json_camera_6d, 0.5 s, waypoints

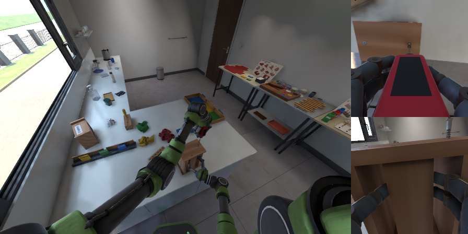R 131 315 867, -42 -62 66, 91 -29 31, 53, tips 0 -34 144, 12 36 146, -12 37 146. L 174 106 779, -2 74 68, 93 -24 29, 35, tips 0 27 144, 12 -26 146, -12 -24 146. Base. Head -6 43. Camera 1827, 0 -73 -69
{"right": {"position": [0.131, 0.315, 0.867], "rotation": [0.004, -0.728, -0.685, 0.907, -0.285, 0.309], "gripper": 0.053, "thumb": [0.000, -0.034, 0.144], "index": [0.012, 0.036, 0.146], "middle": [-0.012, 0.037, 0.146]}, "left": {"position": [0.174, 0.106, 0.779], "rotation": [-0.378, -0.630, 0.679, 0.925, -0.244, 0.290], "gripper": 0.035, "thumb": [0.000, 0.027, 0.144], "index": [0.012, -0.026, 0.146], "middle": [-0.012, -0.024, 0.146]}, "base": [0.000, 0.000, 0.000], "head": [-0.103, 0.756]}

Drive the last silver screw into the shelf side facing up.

{"right": {"position": [0.131, 0.315, 0.867], "rotation": [0.004, -0.728, -0.686, 0.907, -0.286, 0.309], "gripper": 0.038, "thumb": [0.000, 0.003, 0.131], "index": [0.012, 0.004, 0.135], "middle": [-0.012, 0.004, 0.137]}, "left": {"position": [0.174, 0.116, 0.788], "rotation": [-0.369, -0.634, 0.679, 0.929, -0.240, 0.282], "gripper": 0.020, "thumb": [0.000, -0.009, 0.127], "index": [0.012, 0.003, 0.135], "middle": [-0.012, 0.004, 0.135]}, "base": [0.000, 0.000, 0.000], "head": [-0.103, 0.756]}
